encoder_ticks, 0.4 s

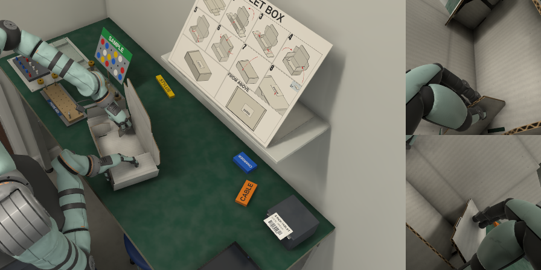R joints 15 7 -57 108 -8 -108 103, 380 -16 68, 35 -8 -94, 91 -20 35, 81, tips 12 -10 103, 18 87 105, 3 88 105. L joints 63 54 -89 90 91 -24 -27, 491 157 40, 21 5 -98, -27 96 -1, 0, tips 13 -35 103, 18 -43 105, 1 -44 104. Torso joints 298. Base. Camera 11 -763 1216, 45 47 -76, 77 -63 6
2215,2123,1394,3276,1954,815,3225,81,12,-10,103,18,87,105,3,88,105,2767,2668,1039,3076,3083,1780,1744,0,13,-35,103,18,-43,105,1,-44,104,298,0,0,2048

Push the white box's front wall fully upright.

2197,2064,1476,3247,2015,781,3201,67,13,-2,105,18,81,106,3,83,105,2760,2658,1040,3055,3107,1779,1715,0,19,-65,85,16,-22,93,5,-35,99,298,0,0,2048
